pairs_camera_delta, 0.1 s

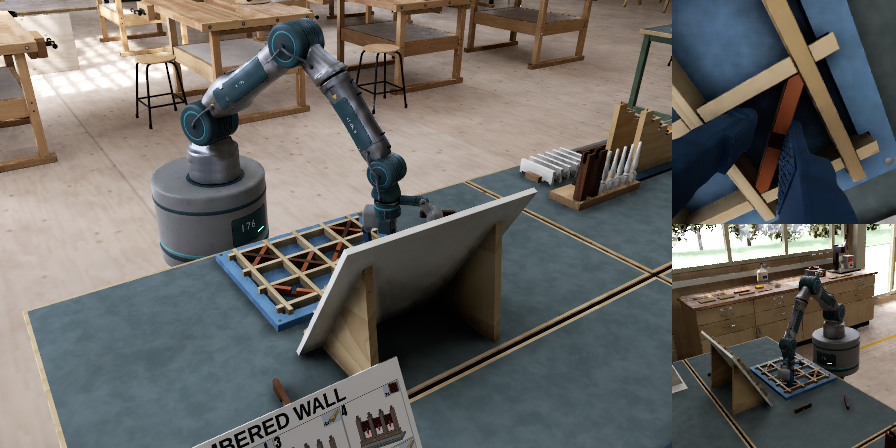R 133 92 1543, 4 88 46, 97 7 -22, 25. Base. Camera 825, 0 -88 -47

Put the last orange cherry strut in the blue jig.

position x=+0 y=+0 z=+0 rotation rx=+0.0 ry=-0.1 rz=+0.1 grip=+1 | base forward=+0 left=+0 turn_left=+0.0
